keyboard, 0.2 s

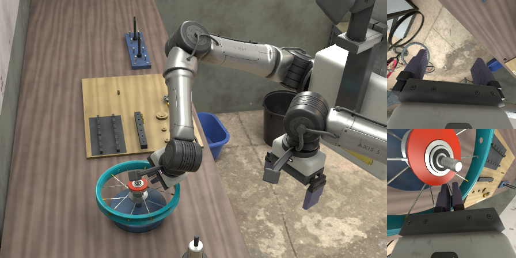R -58 895 995, -39 79 47, -53 -61 59, 8. L 230 690 748, 0 100 0, -64 0 77, 94. Base. Camera 1830, 3 60 80, 100 -5 0

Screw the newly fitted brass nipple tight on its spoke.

R> x6
